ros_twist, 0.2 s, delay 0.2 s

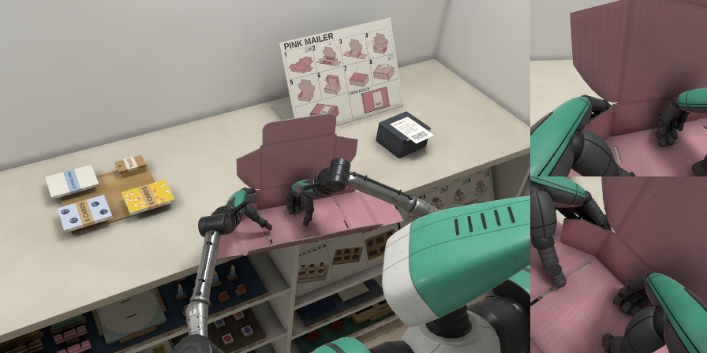R 665 -2 820, -9 10 -99, 99 12 -8, 40, tips 15 19 125, 21 77 126, 4 72 125, -12 75 122, -28 77 109. L 708 89 836, -1 -72 -69, -98 16 -15, 88, tips 15 4 125, 22 -99 125, 4 -98 125, -12 -99 122, -28 -99 105. Base. Camera -242 546 1890, 67 -33 -66, -42 -91 2

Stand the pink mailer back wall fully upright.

right_twist: {linear: {x: 0.000, y: 0.000, z: 0.000}, angular: {x: 0.00, y: 0.00, z: 0.00}}
right_gripper: {position: 0.051}
right_thumb: {thumb_x: 0.000, thumb_y: 0.000, thumb_z: 0.000}
right_index: {index_x: -0.002, index_y: -0.007, index_z: 0.000}
right_middle: {middle_x: 0.002, middle_y: 0.005, middle_z: -0.002}
right_ring: {ring_x: 0.000, ring_y: 0.000, ring_z: 0.000}
right_little: {little_x: 0.000, little_y: 0.000, little_z: 0.000}
left_twist: {linear: {x: -0.001, y: -0.002, z: 0.000}, angular: {x: 0.01, y: -0.03, z: 0.02}}
left_gripper: {position: 0.086}
left_thumb: {thumb_x: 0.000, thumb_y: 0.000, thumb_z: 0.000}
left_index: {index_x: 0.000, index_y: 0.000, index_z: 0.000}
left_middle: {middle_x: 0.000, middle_y: 0.000, middle_z: 0.000}
left_ring: {ring_x: 0.000, ring_y: 0.000, ring_z: 0.000}
left_little: {little_x: 0.000, little_y: 0.000, little_z: 0.000}
cmd_vel: {linear: {x: 0.000, y: 0.000}, angular: {z: 0.00}}
